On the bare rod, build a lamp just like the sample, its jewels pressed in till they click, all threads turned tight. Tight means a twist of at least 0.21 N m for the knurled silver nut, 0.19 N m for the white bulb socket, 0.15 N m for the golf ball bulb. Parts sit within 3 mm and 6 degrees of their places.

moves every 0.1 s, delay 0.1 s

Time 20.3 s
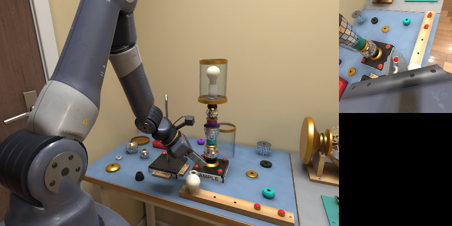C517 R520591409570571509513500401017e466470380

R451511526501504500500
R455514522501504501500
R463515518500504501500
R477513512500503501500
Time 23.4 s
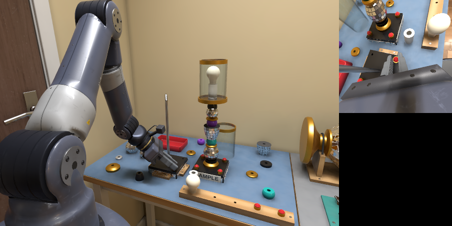C517 R503604423571571503505500400017e457482397

R500508499
R500510499
hold
hold
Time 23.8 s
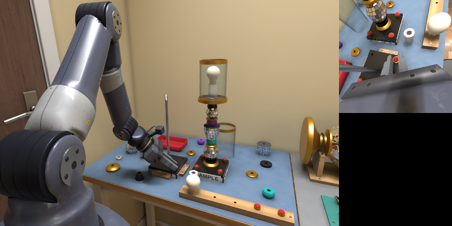C517 R503605423572569504505500400017e457483398

R500506499
R500503499
R500501498
R500500498500500501513
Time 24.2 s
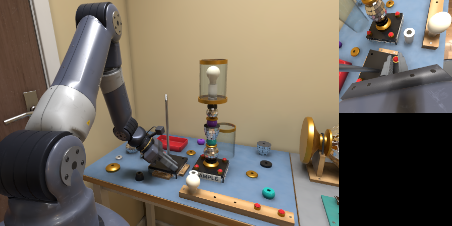C517 R503605423571570504505500400017e457482397

R500499499
hold
R500499499
hold
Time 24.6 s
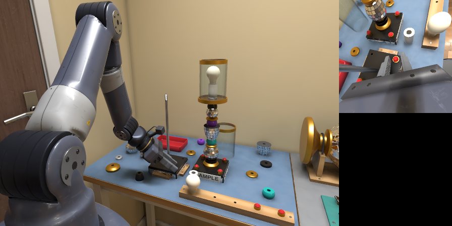C517 R503605423571570503505500400030e457482397

hold
hold
R497494499
R495489497
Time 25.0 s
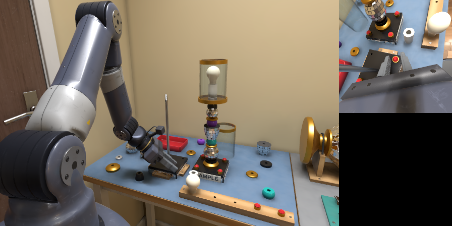C517 R502604422571570503505500400030e457482397

R499484492
R508481488500501500506
R524476480500504499500
R539472472500506499500
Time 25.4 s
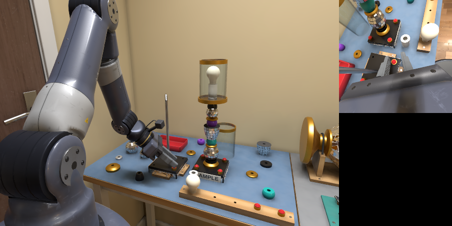C517 R506596417571570502502500400036e458475389

R547473465500511499500
R549478462500515498500
R549487460500518498500
R548496458500520499500
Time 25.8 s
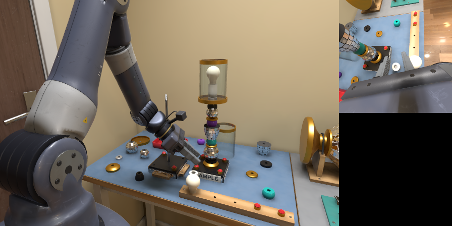C517 R524587403572569490485500401036e466469379

R547504457500518500500
R547508457500515500500
R545511460500512501500
R539512465500509501500
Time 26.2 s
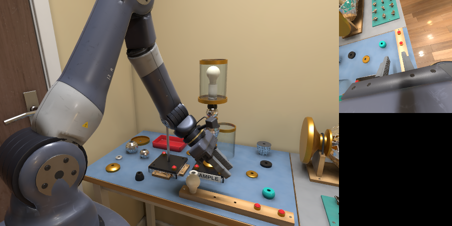C517 R546590382565570471459500409036e483472372

R528512475500505501500
R517512485500503501500
R508510494
R503507498
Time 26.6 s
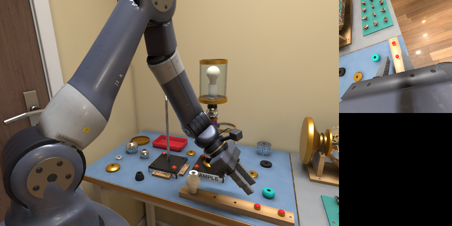C517 R555595375563571467454500411036e491476371

hold
hold
hold
hold
R504508497
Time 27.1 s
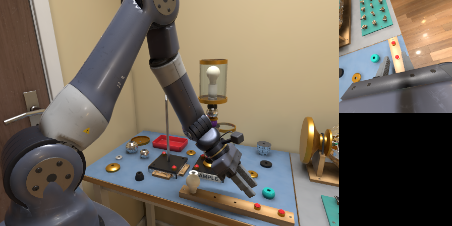C517 R555595375563571467454500411036e492477371

R509517495
R510521494
R508521495
R505516497
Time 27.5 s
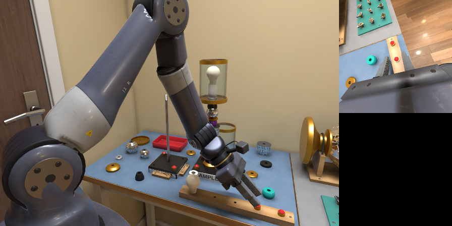C517 R559604373563571467454499411036e499483373

R502509499
R500504500
hold
hold
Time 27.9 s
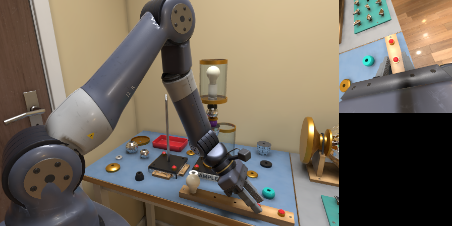C517 R560607373563571467454500411036e500485374

R500499499501500500464
hold
hold
hold
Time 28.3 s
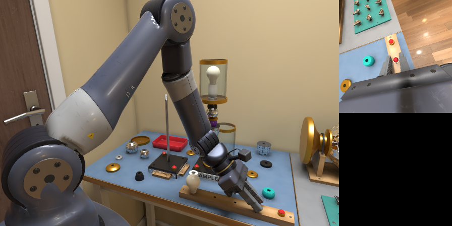C517 R560607372563571468454500411018e500485374

hold
hold
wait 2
R497495501
R494489502500499500500
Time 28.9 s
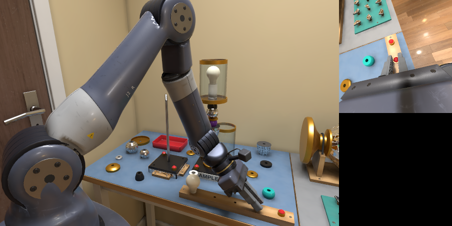C517 R560606372563571468454500411016e500485374

R483482508500498500500
R471475514500497500500
R459471521500496500500
R451471525500496500500
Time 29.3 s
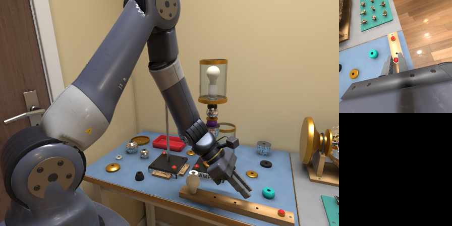C517 R550597377564571470458500409017e492479373

R447473528
R445476529500499500500
R444481529500501500500
R445486529500504501500
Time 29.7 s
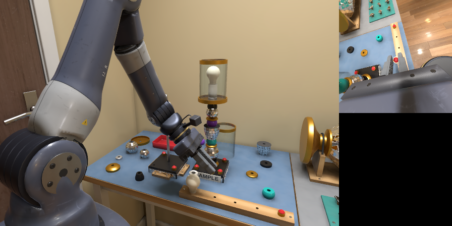C517 R524585392565570472460501408017e469468375

R445492532500507501500
R445497534500509501500
R447501537500510500500
R450504540500511500500
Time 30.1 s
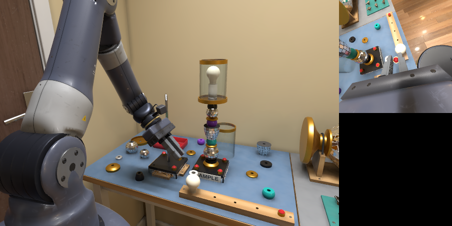C517 R501583407561570464450500414017e456470383

R454506545500510501500
R461506547500507501500
R469506548500506500500
R478507547501506500500
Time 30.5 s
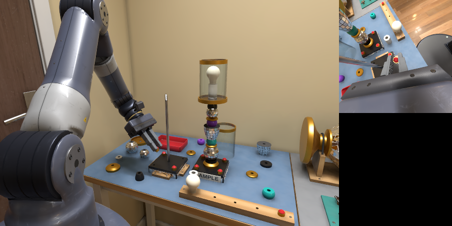C517 R485585425557570458441500420017e450477393

R492508542501507500500
R506509536501508500500
R523512528500510500500
R536514520500513500500
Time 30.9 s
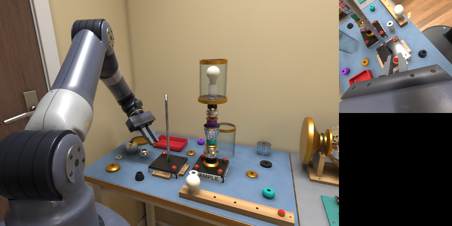C517 R484589442552570452432500427017e449491405

R545517512501514500500
R546519505501513500500
R537518499500510500500
R524515497500506500500
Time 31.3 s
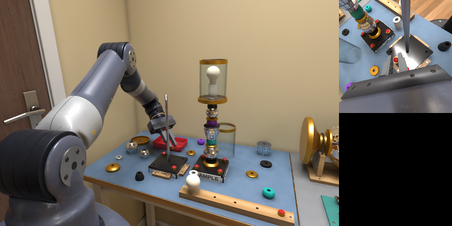C517 R504598447540571441417499444017e464508413

R512510497501503499500
R506506497
R502503498500500500500
hold
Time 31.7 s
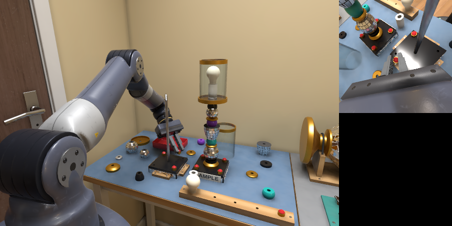C517 R507601446539571441416500446017e467511414

hold
hold
R504499492
R508500486
R509501486
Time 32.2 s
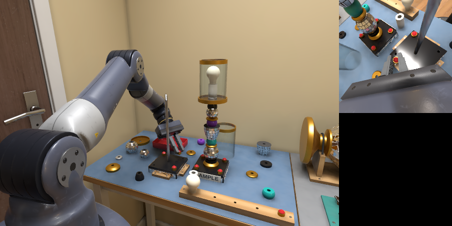C517 R508601445538570440416500446017e467510413

R506501490
R503501495
R501502498
R500504499
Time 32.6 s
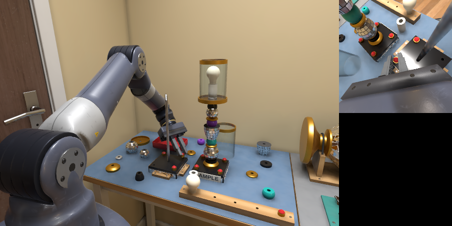C517 R510602441538571440416500446017e469508412

R500505499
R500503499
R500501499
hold
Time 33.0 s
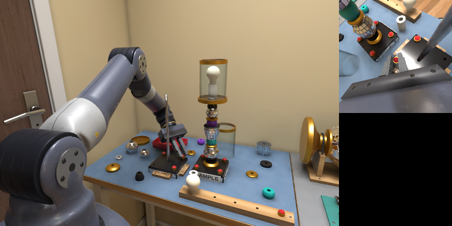C517 R511604441539570440416500446017e469509412

hold
R500503499
R500506499
R500508499
R500510499
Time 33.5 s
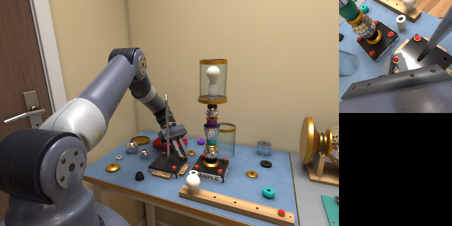C517 R511604441539570440416500446017e469510413

hold
hold
R500505499
R500503499
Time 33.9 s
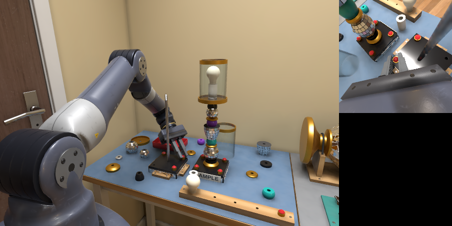C517 R511605441539570440416500446017e469511413

R500501499
R499499499501500501513
hold
hold
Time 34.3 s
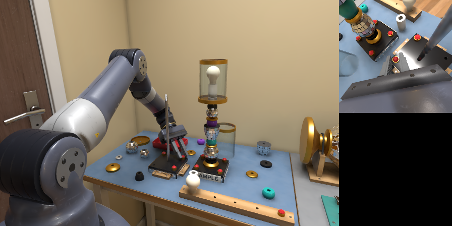C517 R510605441538570440416500446030e469510413

hold
hold
hold
R493488507
R484476516
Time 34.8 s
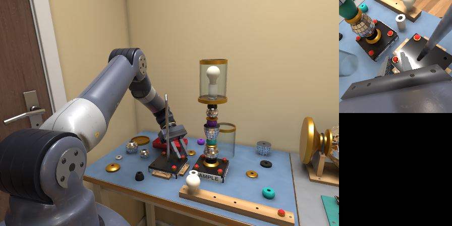C517 R509603442538571440416500446030e469510413

R474466518501500500500
R467463514502500501506
R461466504503500502500
R459471492504500503500
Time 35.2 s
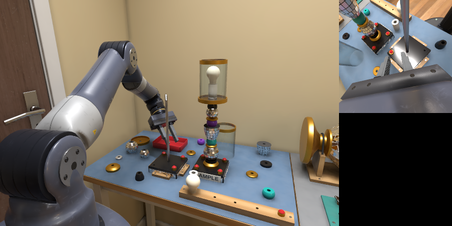C517 R495589448537573443416500446036e460501411

R462477479504500503500
R466482469504500503500
R475488462504501503500
R485492457504501503500
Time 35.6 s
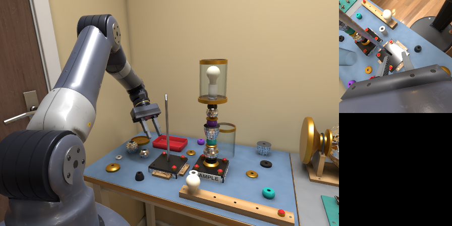C517 R481581436534578447416500446036e453484400

R498495452503501502500
R509496449502502502500
R521498448501502502500
R530500447501503501500
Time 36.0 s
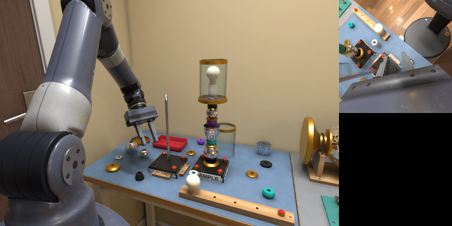C517 R483579415531581450415500447036e455472386

R537502447501503501500
R542502448500504500500
R545503450499504500500
R545505452499505499500
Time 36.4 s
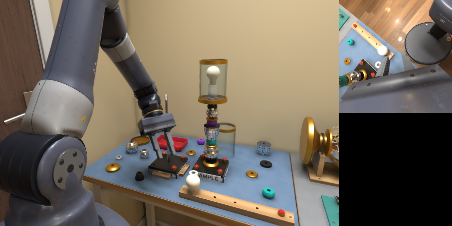C517 R498580395528581449412500452036e461467377

R547506452499507499500
R547507453498508499500
R548508457498509499500
R550508460498511499500
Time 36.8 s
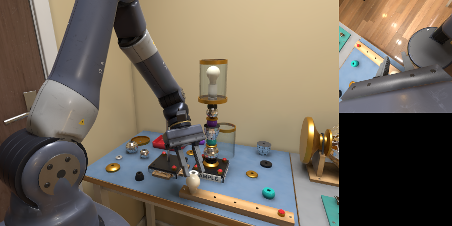C517 R520584372521580444407500463036e476467368

R552508467497513498500
R552508475497515498500
R551508485496517499500
R548507495496517499500
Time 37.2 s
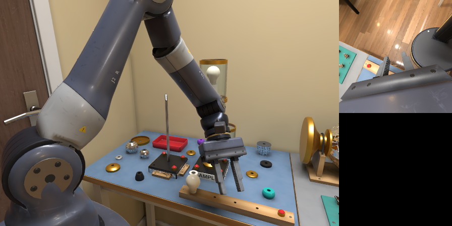C517 R541587361509578437401499485036e494475366

R546506504496517499500
R542505509496516499500
R537505512496516500500
R533505514497515500500
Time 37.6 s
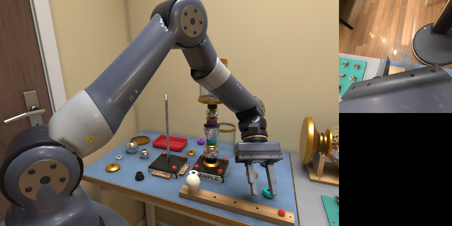C517 R560590364492574433401499511036e509492370

R529506514497513499500
R524508513498510499500
R517509510499507500500
R510508506499505500500
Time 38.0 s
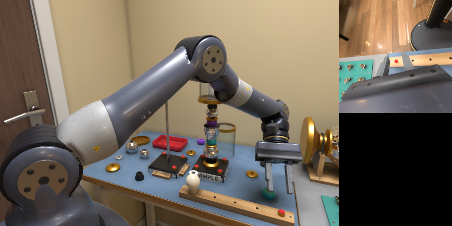C517 R570593369482571432403500526036e517505372

R505506502
R502504500500501500500
hold
hold
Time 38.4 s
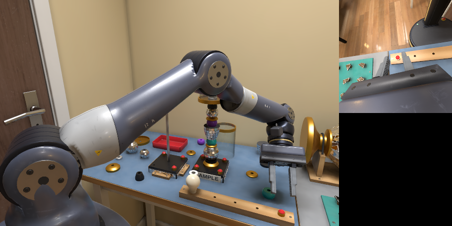C517 R573595370479571433404499530036e520513373

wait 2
R499500500
hold
R499499500
hold
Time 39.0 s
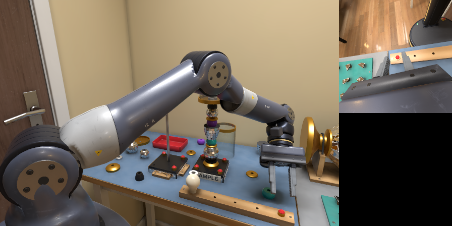C517 R572595370479571433404500529036e520513373

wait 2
R497508495
R496516490
R496521489
R497520491
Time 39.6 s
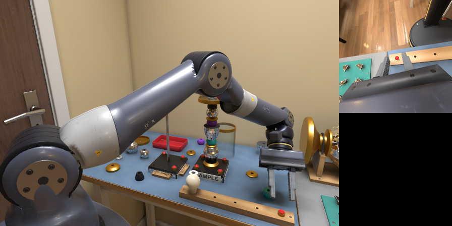C517 R571600368479571432404500530036e521514373

R498515495
R499509498
R499504499
hold
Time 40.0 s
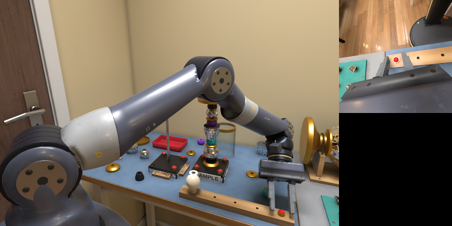C517 R571606366479571432404500530036e522517373

hold
R499499500500500499464
hold
R499499500500500500500
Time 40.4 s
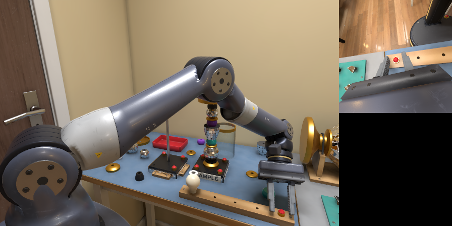C517 R571606366479571432404500530027e522516373

hold
hold
hold
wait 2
R498496500
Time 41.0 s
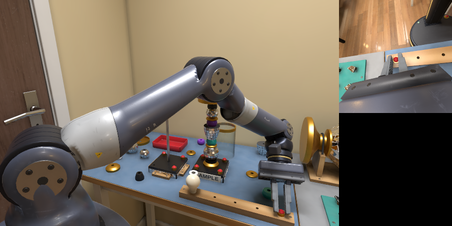C517 R571606366479571432404500530017e522516373

R494491501500502500500
R482484506500507500500
R467479513501513501500
R455476519501520500500
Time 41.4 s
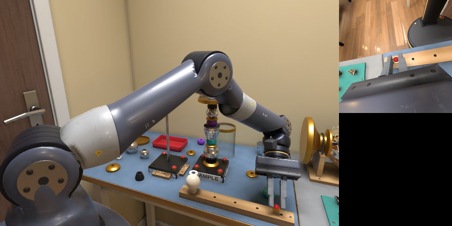C517 R564601369473571435408500539017e519511373

R444476522500526500500
R439477524500530501500
R440479525501532501500
R442479526501535501500
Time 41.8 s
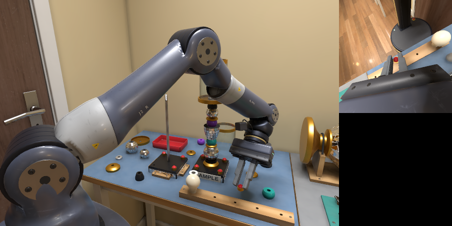C517 R542592378452571449427500569017e514501373

R446481527500537500500
R449485529500539500500
R453489530501539501500
R458496532501539501500
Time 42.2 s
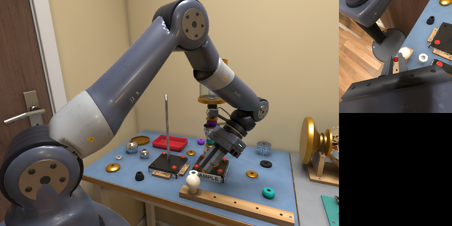C517 R520585391432571481473501596017e507489370

R460503535501539500500
R462509537501538500500
R462513539501538500500
R463515539501538500500
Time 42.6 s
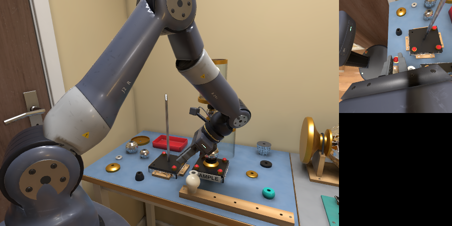C517 R501588409434570525536500593017e498479366

R466516537501536500500
R469517533501534500500
R473518528500530500500
R480517520500521499500
